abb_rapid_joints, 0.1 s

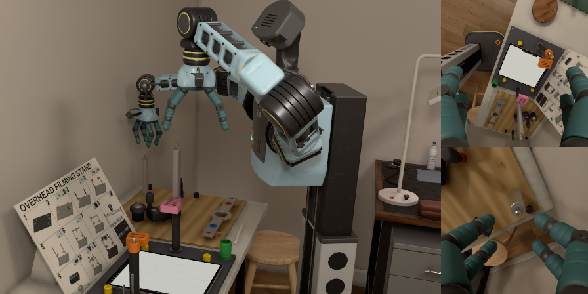R joints 107 82 -112 75 -86 86 -136, 432 -569 229, -1 0 -100, 63 -78 -1, 43, tips 18 -29 131, 19 30 131, -19 30 131, -19 -30 131. L joints 153 61 -107 115 -45 111 59, 312 234 513, 0 0 -100, 100 0 0, 112, tips 19 66 131, 19 -66 131, -19 -66 131, -19 66 131. Torso joints 739. Base. Camera 400 1413 820, -12 -95 -29, -99 11 4
T_ROB_R: MoveAbsJ [106.6,81.7,-112.3,75.1,-86.1,85.6,-136.0], vmax, fine, tool0;
T_ROB_R: g_MoveTo 42.6;
T_ROB_R: Set_thumb [18.3,-29.1,130.7];
T_ROB_R: Set_index [18.6,29.7,131.3];
T_ROB_R: Set_middle [-18.6,29.5,131.0];
T_ROB_R: Set_ring [-18.6,-29.6,130.6];
T_ROB_L: MoveAbsJ [153.1,60.5,-107.2,115.3,-45.1,111.1,58.8], vmax, fine, tool0;
T_ROB_L: g_MoveTo 111.7;
T_ROB_L: Set_thumb [18.6,66.1,131.0];
T_ROB_L: Set_index [18.6,-66.1,131.0];
T_ROB_L: Set_middle [-18.6,-66.1,131.0];
T_ROB_L: Set_ring [-18.6,66.1,131.0];
Set_torso [738.8];
Set_base [0.0,0.0,0.0];

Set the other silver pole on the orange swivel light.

T_ROB_R: MoveAbsJ [101.7,82.2,-114.0,73.7,-85.1,78.8,-137.1], vmax, fine, tool0;
T_ROB_R: g_MoveTo 42.8;
T_ROB_R: Set_thumb [18.3,-29.3,130.7];
T_ROB_R: Set_index [18.6,30.0,131.4];
T_ROB_R: Set_middle [-18.6,29.4,130.8];
T_ROB_R: Set_ring [-18.6,-30.0,130.7];
T_ROB_L: MoveAbsJ [153.1,60.5,-107.2,115.2,-45.2,111.1,58.7], vmax, fine, tool0;
